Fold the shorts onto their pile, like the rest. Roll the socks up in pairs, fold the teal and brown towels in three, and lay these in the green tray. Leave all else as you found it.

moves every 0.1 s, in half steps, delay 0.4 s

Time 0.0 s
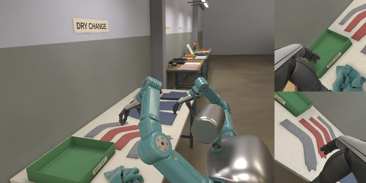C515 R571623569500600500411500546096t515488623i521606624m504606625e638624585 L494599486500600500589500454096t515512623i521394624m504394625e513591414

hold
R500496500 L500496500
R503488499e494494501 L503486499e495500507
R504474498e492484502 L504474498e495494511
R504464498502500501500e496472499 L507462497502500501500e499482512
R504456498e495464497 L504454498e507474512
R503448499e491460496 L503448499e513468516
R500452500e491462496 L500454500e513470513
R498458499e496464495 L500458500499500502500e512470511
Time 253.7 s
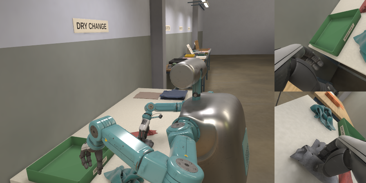C515 R507669576499600499447499415005t515543624i521563625m504562625e588626608 L456615426501600500574499432050t515485625i521421625m504421625e525585363

R485490473529496483500e433474481
R483492471530496484500
R483496471531496483500
R483502469531496483500
R479508466530496484500
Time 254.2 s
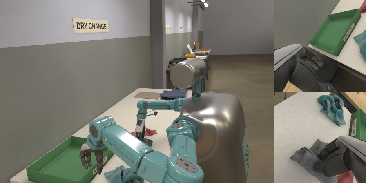C515 R503664571514596524452528417004t515543624i521563625m504562625e573621606 L456615426501600500574499432050t515485625i521421625m504421625e525585363

R479516464529496486500
R479522464529496486500
R480524465528496488500
R481522468525496488500
R483520471522496489500
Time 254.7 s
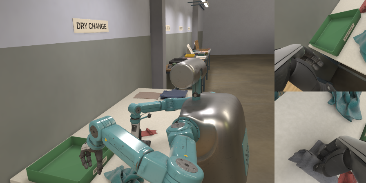C515 R499664564526582550462557427004t515543624i521563625m504562625e555616596 L456615426501600500574499432050t515485625i521421625m504421625e525585363

R483518471521496490500
R485516473517498492500
R485514473513498495500
R487510477512498493500
R489508480511498495500
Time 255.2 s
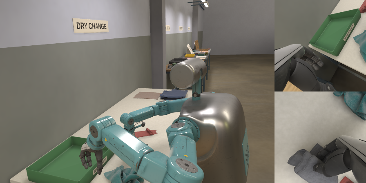C515 R494669556533565569472576442004t515543624i521563625m504562625e540615581 L456615426501600500574499432050t515485625i521421625m504421625e525585363

R493504488
R498502496
hold
hold
hold
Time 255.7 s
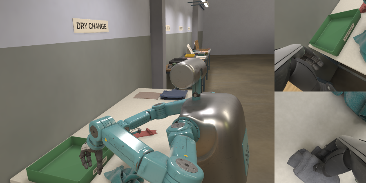C515 R491672550536555576477584450004t515543624i521563625m504561625e533615567 L456615426501600500574499432050t515485625i521421625m504421625e525585363

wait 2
R499500502
R501498503t502516492i499489496m500495497
R501496503t501497498i500499499m500502499
R501494503t500484500i500506500m500507500
R502494504t500483501i500507501m500508501
R502494504t500484501i500507501m500507501
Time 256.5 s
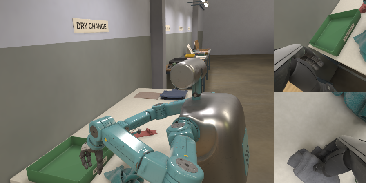C515 R491672550535554576477584451004t515543624i521563625m505561625e533615567 L456615426501600500574499432050t515485625i521421625m504421625e525585363

R501496503t500493500i500502501m499505501
R501496503t500499500
R502496504
R502496504
hold
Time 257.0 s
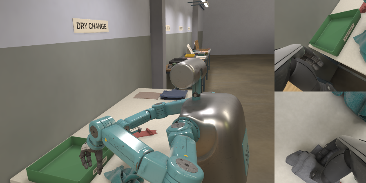C515 R491670551535554576477584451028t515526624i521569625m504568625e533615568 L456615426501600500574499432050t515485625i521421625m504421625e525585363

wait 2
R500500500m501500501
R496498492
R490498479m501499500
R487496469497500501500e488488475
R487490469492500504500m500499499e489478488
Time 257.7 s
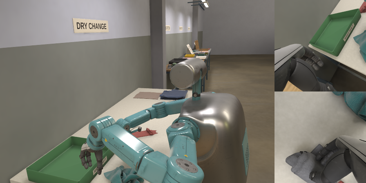C515 R491669551535554576477584451030t515524624i521569626m504571625e534614569 L456615426501600500574499432050t515485625i521421625m504421625e525585363

R489478478485500507500e497476508
R491466484478500511500e504476529
R497458491475500512500e511468544
R498456496477500509500e513470541
R498466499484500506500e510480528
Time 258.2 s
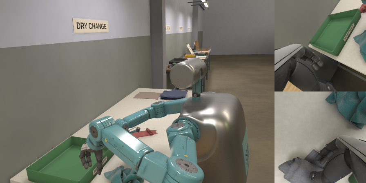C515 R488668545534558574476582448030t515524624i521569626m505570625e531612565 L456615425501600500574499432050t515485625i521421625m504421625e525585363

R500484500
hold
hold
R500500500
R502496504496500502500t500495500i500506500m500505500
